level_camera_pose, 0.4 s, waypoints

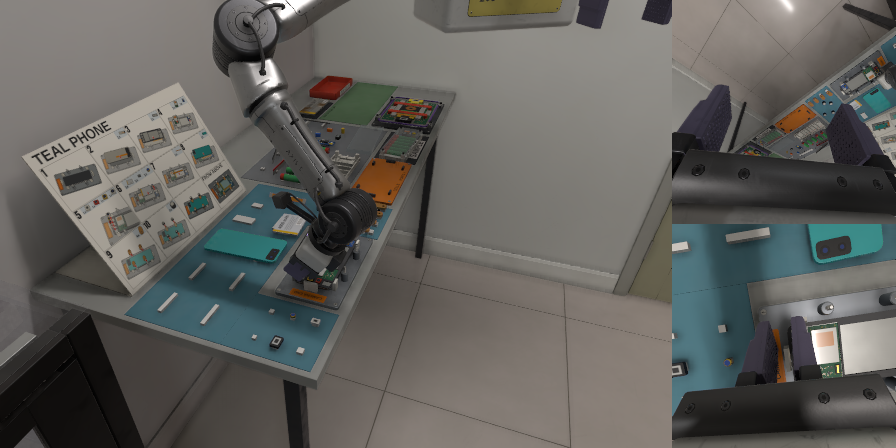R -70 553 676, -52 81 27, 34 -9 93, 17. L 383 122 674, 0 100 0, -97 0 -24, 94. Base. Camera 1413, 0 56 83, 100 0 0
R482638419448581527534491593017 L596531419500600500403500476094 B500500500

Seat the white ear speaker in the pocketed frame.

R488640399447582520535499594020
